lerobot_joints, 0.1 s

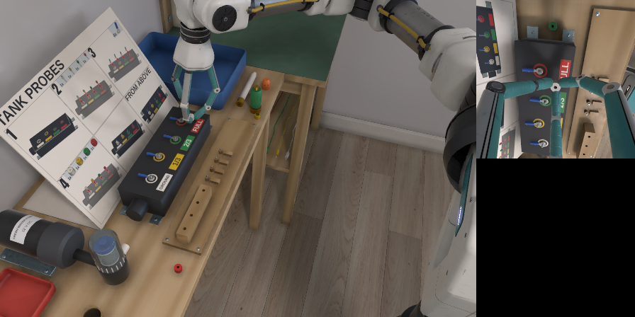R joints 95 51 -83 109 89 -90 -105, 620 -212 97, 8 8 -99, -95 30 -5, 9, tips 0 -11 199, 10 6 199, -9 6 198. Torso joints 264. Base. Camera 204 397 741, 29 -61 -73, -90 -44 1
{"j1.pos": 95.0, "j2.pos": 50.5, "j3.pos": -82.5, "j4.pos": 108.9, "j5.pos": 89.3, "j6.pos": -90.1, "j7.pos": -104.6, "grip.pos": 5, "thumb_x.pos": 0.0, "thumb_y.pos": -10.7, "thumb_z.pos": 198.9, "index_x.pos": 9.5, "index_y.pos": 5.6, "index_z.pos": 198.9, "middle_x.pos": -9.1, "middle_y.pos": 6.0, "middle_z.pos": 198.5, "t1.pos": 263.7, "forward.pos": 0.0, "left.pos": 0.0, "turn_left.pos": 0.0}

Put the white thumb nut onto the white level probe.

{"j1.pos": 95.5, "j2.pos": 41.9, "j3.pos": -83.6, "j4.pos": 110.1, "j5.pos": 87.0, "j6.pos": -90.1, "j7.pos": -83.4, "grip.pos": 0, "thumb_x.pos": 0.0, "thumb_y.pos": 2.6, "thumb_z.pos": 194.4, "index_x.pos": -6.1, "index_y.pos": -4.6, "index_z.pos": 191.9, "middle_x.pos": 5.9, "middle_y.pos": -4.7, "middle_z.pos": 191.6, "t1.pos": 264.1, "forward.pos": -0.1, "left.pos": 0.0, "turn_left.pos": 0.0}
